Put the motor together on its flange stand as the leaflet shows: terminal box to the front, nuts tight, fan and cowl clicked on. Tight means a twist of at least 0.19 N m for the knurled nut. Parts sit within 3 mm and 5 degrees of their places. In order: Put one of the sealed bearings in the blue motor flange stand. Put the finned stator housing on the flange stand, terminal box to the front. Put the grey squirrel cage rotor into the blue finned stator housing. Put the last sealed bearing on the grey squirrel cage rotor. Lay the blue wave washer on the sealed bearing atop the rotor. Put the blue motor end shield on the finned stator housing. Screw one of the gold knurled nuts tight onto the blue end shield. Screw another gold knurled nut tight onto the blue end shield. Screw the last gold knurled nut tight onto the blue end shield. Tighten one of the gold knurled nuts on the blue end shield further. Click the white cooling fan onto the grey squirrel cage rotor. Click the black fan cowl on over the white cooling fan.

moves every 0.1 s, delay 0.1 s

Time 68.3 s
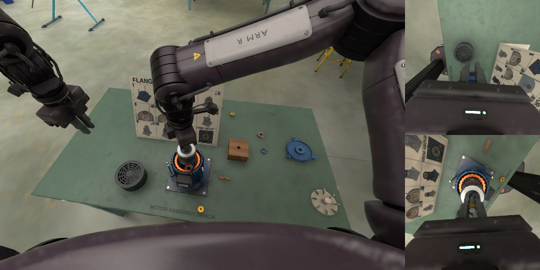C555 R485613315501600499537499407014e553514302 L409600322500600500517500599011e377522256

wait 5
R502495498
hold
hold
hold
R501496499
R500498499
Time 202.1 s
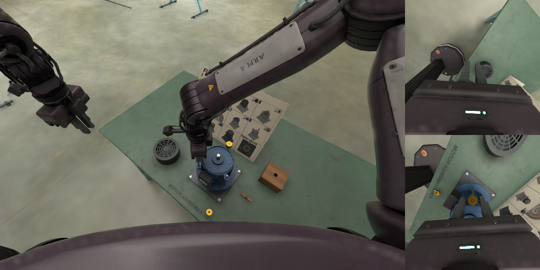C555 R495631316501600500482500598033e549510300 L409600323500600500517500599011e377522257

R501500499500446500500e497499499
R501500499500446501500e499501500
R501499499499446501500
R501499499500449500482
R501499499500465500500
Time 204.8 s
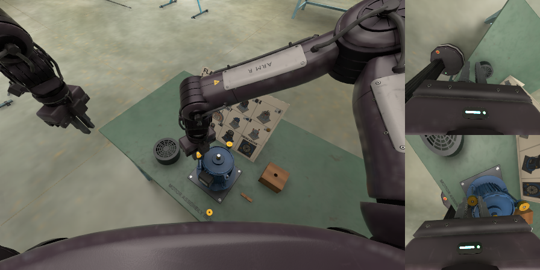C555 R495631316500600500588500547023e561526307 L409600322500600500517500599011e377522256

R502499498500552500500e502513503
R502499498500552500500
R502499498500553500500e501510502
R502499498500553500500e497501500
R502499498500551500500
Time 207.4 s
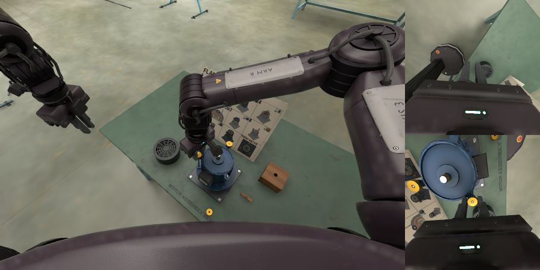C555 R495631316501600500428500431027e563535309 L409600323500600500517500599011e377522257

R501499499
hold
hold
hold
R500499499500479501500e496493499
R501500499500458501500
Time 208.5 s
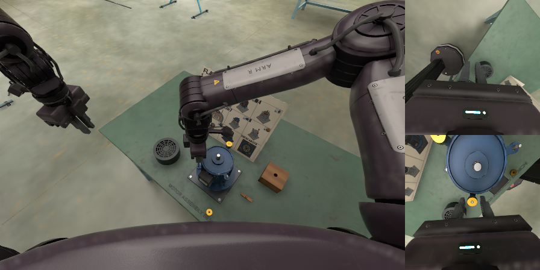C555 R495631316501600499515499401035e561528308 L409600323500600500517500599011e377522257

R501499499501454500480
R501499499500468500500
R501499499500483500500e496494498
hold
hold
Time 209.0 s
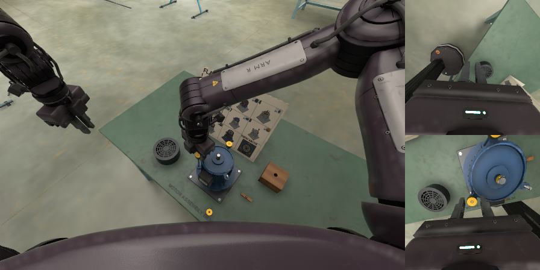C555 R495631316501600500569499427031e558523306 L409600323500600500517500599011e377521257

R502499498500500500500
R502499498
hold
R502499498500500500492
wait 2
R502499498500510500500
R502499498500519500500
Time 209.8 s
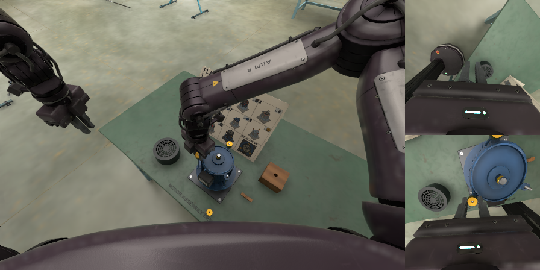C555 R495631316500600500568500426023e558522306 L409600323500600500517500599011e377521256

R502499498500523500500
R502499499500523500500
R503499499499516500500
hold
hold
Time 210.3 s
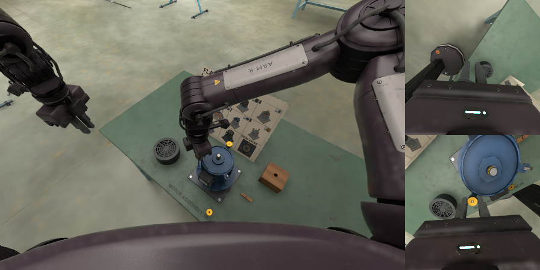C555 R495631316499600500541500409024e560525307 L409600323500600500517500599011e377522256

R502499498500511499500
R502499498500520499500e498503501
R502499498500523500500
R501500498500522500500
R501500498500514500500
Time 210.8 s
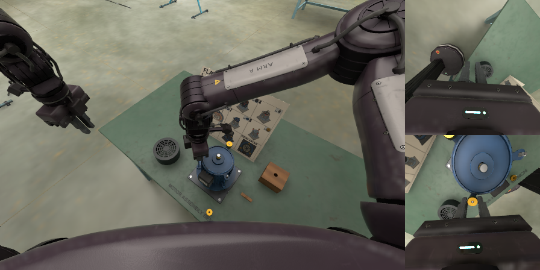C555 R495631316500600500515500401024e561527307 L409600323500600500517500599011e377522256

hold
R502500498500502500500
hold
hold
R502500498500510500500
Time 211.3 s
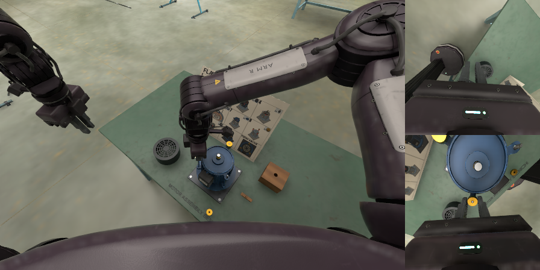C555 R495631316500600500507500400023e561528307 L409600323500600500517500599011e377522256

R502500498500520500500
R501500498500523500500
R501500499500522500500
R501499499500514500500e499503501
R501499499500506500500
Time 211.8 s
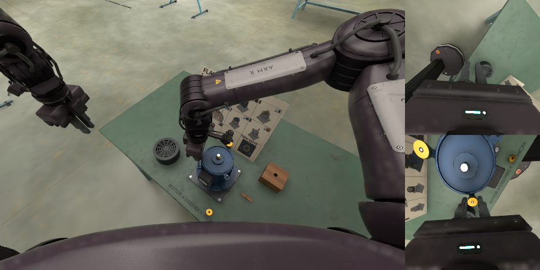C555 R495631316500600500474500403024e562531308 L409600323500600500517500599011e377522256

hold
hold
R501499499500510500500
R501499499500520500500
R501499499500524500500
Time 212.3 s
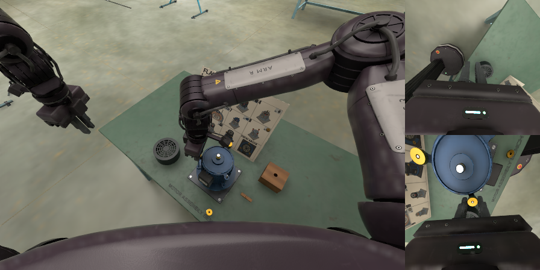C555 R495631316500600500463500407024e562531308 L409600323500600500517500599011e377522256

R501500499500522500500e500504501
R501500499500513500500
R501500499500505500500
hold
hold
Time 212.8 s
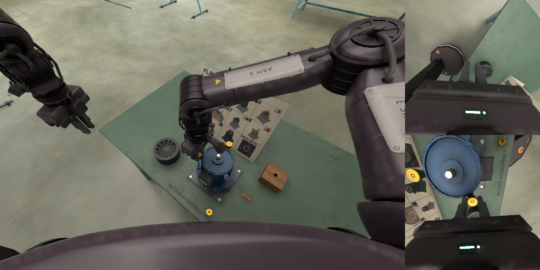C555 R495631316501600500441500419023e563533309 L409600323500600500517500599011e377522257

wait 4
R501500499500506500500
R501500499500511500500
R501499499500509500500
hold
hold
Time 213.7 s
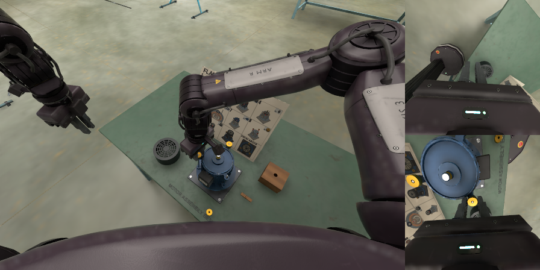C555 R495631316501600499433500426023e563534309 L409600323500600500517500599011e377522257

R501499499500506501500
R501499499500511501500
R501499499500509500500
hold
hold
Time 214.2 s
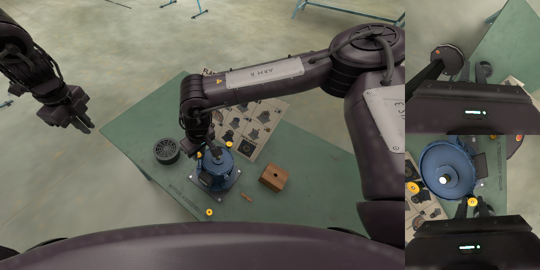C555 R495631316500600499425500433023e563535309 L409600323500600500517500599011e377522257

R501500500500506500500
R501500500500511500500
R502500499501508500500
hold
R502500499500501500500
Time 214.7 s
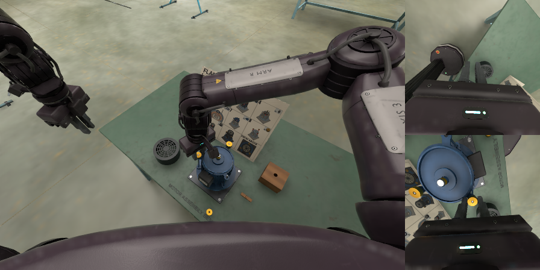C555 R495631316500600500419500441024e564536309 L409600323500600500517500599011e377522257

hold
R502500499500502500500
R502500499500507500500
R502500499500511500500
R502500499500508500500
hold
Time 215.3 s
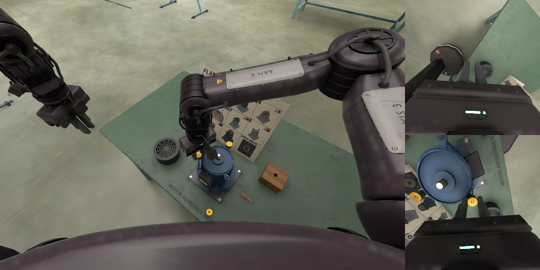C555 R495631316500600500415500448024e564537309 L409600323500600500517500599011e377522257

R501499500
hold
R501499500500502500500
R501499500501507500500
R501499500501511500500
R502499500500508500500e498499500
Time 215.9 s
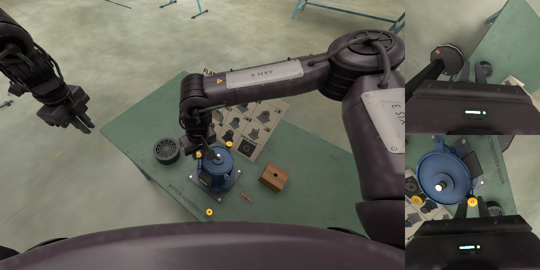C555 R495631316500600500412500453024e564537309 L409600323500600500517500599011e377522257

R502499500500504500500
hold
hold
R502500499500506500500e496494499
R502500499500511500500e495491499
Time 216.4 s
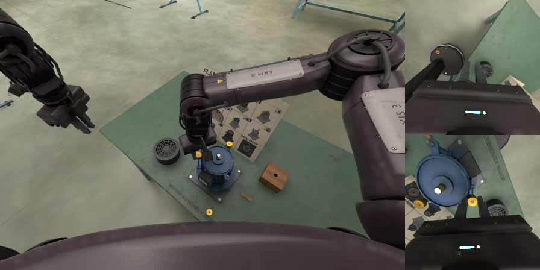C555 R495631316500600499408500460024e564537309 L409600323500600500517500599011e377522257

R502499500501508499500
hold
R502499500500501500500
hold
R501499499500500500500
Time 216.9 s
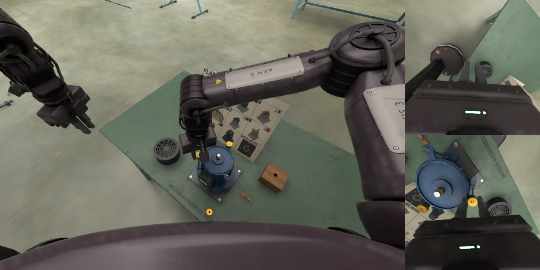C555 R495631316500600499405500469024e563535309 L409600323500600500517500599011e377522257

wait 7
R501499499500500500515
R501499499500500500511
hold
hold
hold
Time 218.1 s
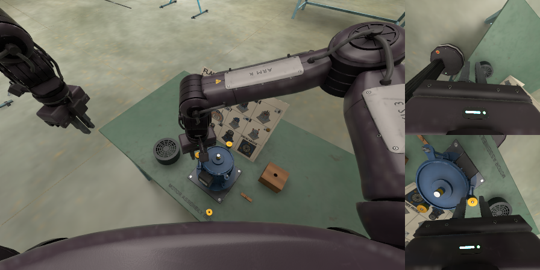C555 R495631316500600499405500469038e563535309 L409600323500600500517500599011e377522257

hold
hold
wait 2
R501500499501479500500
R502500500501458500500
R502499500500450500500e495487498
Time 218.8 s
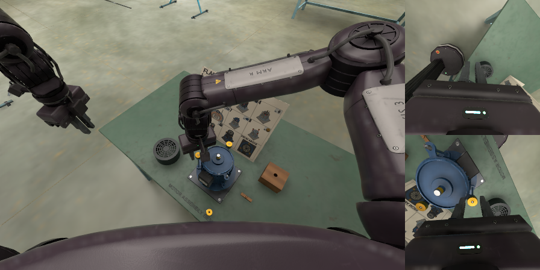C555 R495631316500600500409500458035e563534309 L409600323500600500517500599011e377522256

R501499499499450501500
R501499499500450501500e494486497
R501500499500450500500
R501499499500450500500
R501499499500450500500e492486496
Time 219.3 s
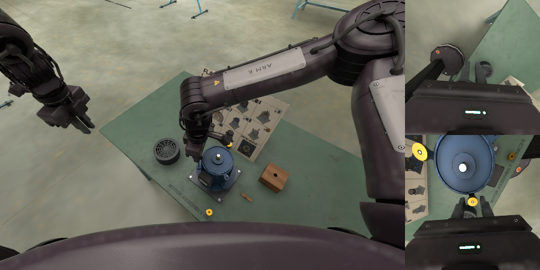C555 R495631316500600500482500402035e560527307 L409600323500600500517500599011e377522257

R501499499500450500500
R501499499500453501500
R501499499500471501500
R502500499500490500500
hold
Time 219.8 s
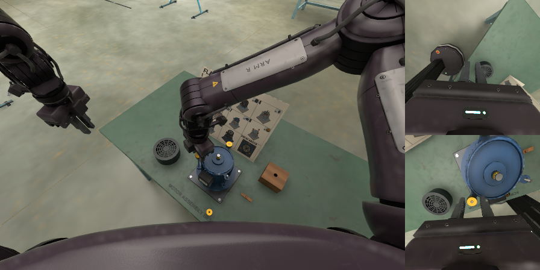C555 R495631316500600499560500420035e557521305 L409600323500600500517500599011e377522257

hold
R500499499500500500465
hold
R501499499
hold
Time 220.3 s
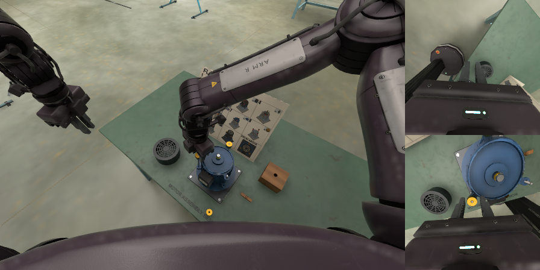C555 R495631316501600499561499421034e557521305 L409600323500600500517500599011e377522257

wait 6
R501499499
hold
hold
R501499499500504500500
R501499499500510500500
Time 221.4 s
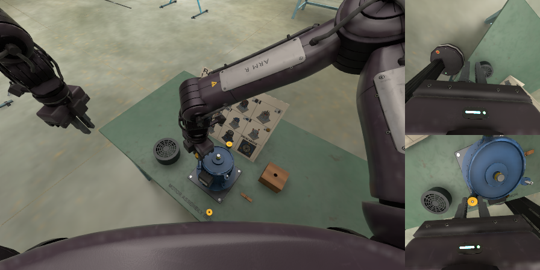C555 R495631316500600499561499421023e557521305 L409600323500600500517500599011e377522257

R502499499501515500500
R502499499501514500500
R501499499499495500500
hold
hold
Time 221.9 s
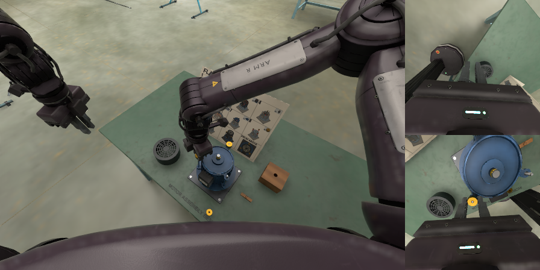C555 R495631316500600499552499415024e558522306 L409600323500600500517500599011e377522256

hold
hold
R501499499500500500514
hold
hold
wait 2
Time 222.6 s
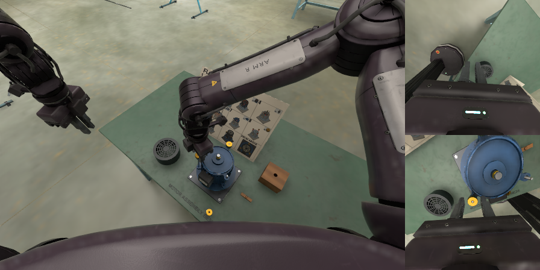C555 R495631316501600499555499416038e557522306 L409600323500600500517500599011e377522257

hold
R501500499500499500500
R501500499500498500500
hold
R501499498
hold
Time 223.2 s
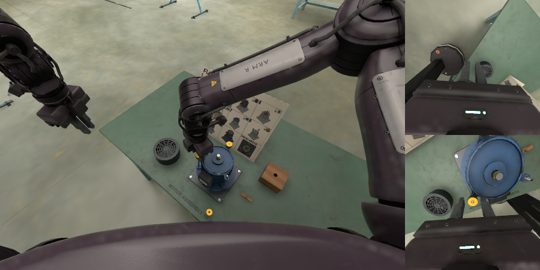C555 R495631316501600499556499417038e557522306 L409600323500600500517500599011e377522257

hold
hold
R501500499500500500462
hold
hold
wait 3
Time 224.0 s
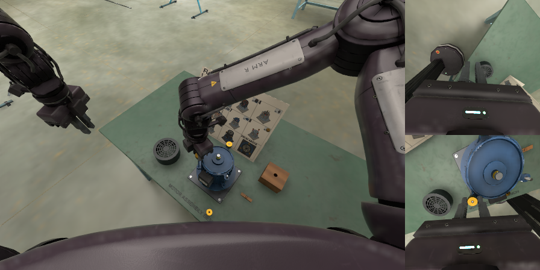C555 R495631316501600499556499417024e557522306 L409600323500600500517500599011e377522257

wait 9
R501499499500502500500
R501499499500506500500
R501499499500510500500
R501499499500498500500
hold
hold
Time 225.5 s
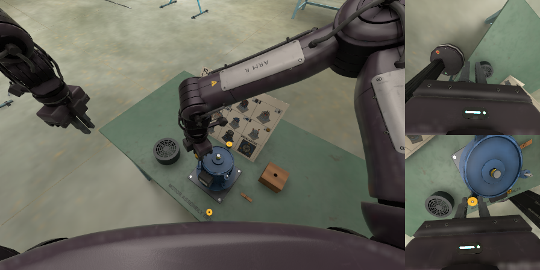C555 R495631316501600499553499415024e557522306 L409600323500600500517500599011e377522257

hold
hold
R501499499500499500514
hold
hold
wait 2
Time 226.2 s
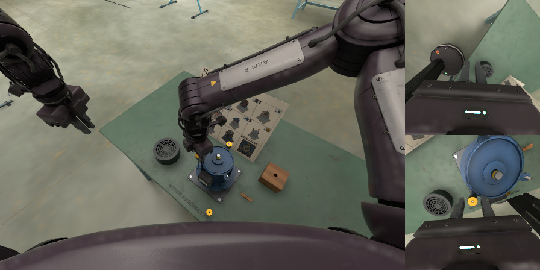C555 R495631316501600499555499417037e557522306 L409600323500600500517500599011e377522257

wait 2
R501495499
R501489498
R501481498
R501475499
R501478499
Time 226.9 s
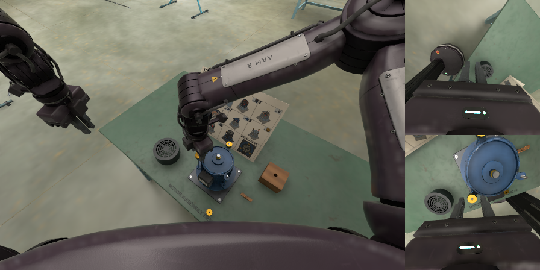C555 R495627316501600499555499417038e558520305 L409600323500600500517500599011e377522257

R501486499
R501493499
hold
hold
hold
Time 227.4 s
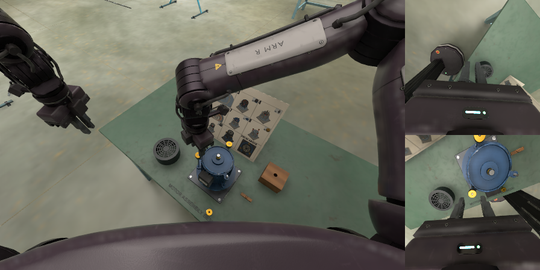C555 R495620316501600499555499417038e560516303 L409600323500600500517500599011e377522257

B499500497
B496502489
B491504477
B486505464
B482507453
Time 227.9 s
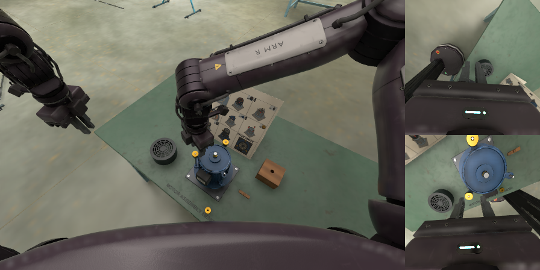C555 R495620316501600499555498417038e560516302 L409600322500600500517500599011e377522256

B478509444
B475510436
B474511430
R501500499 B473512426
B472513425
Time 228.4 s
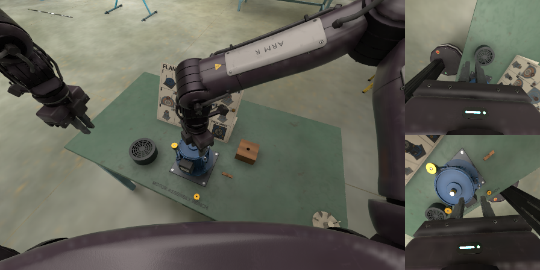C555 R495620316501600499555499417038e558516307 L409600323500600500517500599011e376522254

B472513425
B473512427
B474511432
B477509439
B480508447
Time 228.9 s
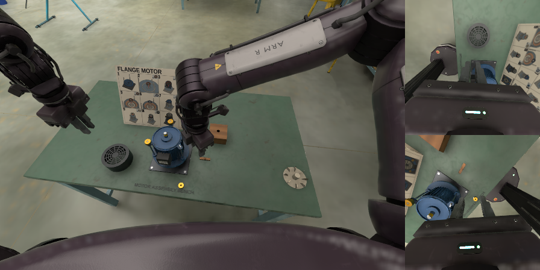C555 R495620316501600499555499417038e558516306 L409600323500600500517500599011e376522255

B484507457
B488505468
B492503480
B496501491
hold
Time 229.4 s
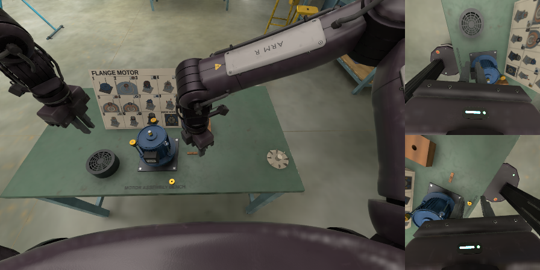C555 R495620316501600499555499417038e560516304 L409600323500600500517500599011e377522257

hold
R507498500 L508502497500500500530
R515496500 L516505493
R528493502 L529510489500499500500
R539491504 L540515486
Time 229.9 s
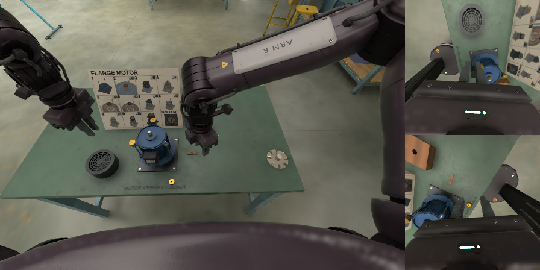C555 R499619317501600499555499417038e563516303 L414602321500600500517500599020e378522257

R546490505 L547518485500499500500
R548489506e539492484 L549519485500498500500e514495522
R548489506e537492481 L548519484e517494525
R548489505500500500500e537495479 L547520484500499500500e518497529
R548489505e536497478 L546522484500499499500e523500532
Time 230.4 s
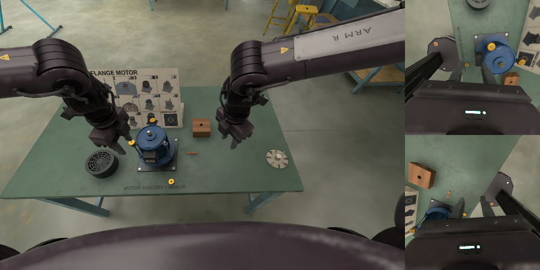C555 R524613320500600499555499417038e583512295 L438613313500600500514500599041e383520267

R548489506e533499477 L545525485500499499500e526502533
R548489506501500500500e531501476 L540530487500498500500
R548489505e529502475 L535537488
R548489505e525503476 L529543490501499499500
R547489506 L522546492501499499500
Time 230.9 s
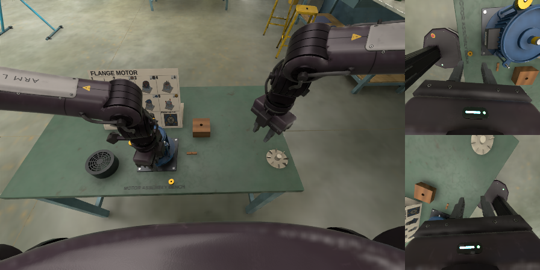C555 R550608324500600500556500417038e603512281 L460630307499600500512500599041e397523286

R546489506 L514548495e516537521
R546489505 L507549497e510542515
R544489505 L502541498
R540490505 L499531499e503527504
R529492503 L498519499e497522500
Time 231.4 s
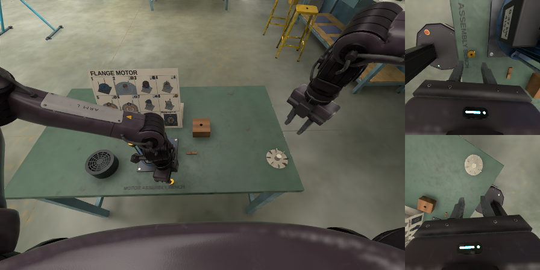C555 R575602328499600500556500417038e614515267 L466655305500600500511500599041e406541296

R517495501 L499509499500499500500e498515499
R507497500 L499503500
hold
L499499499
R499499499
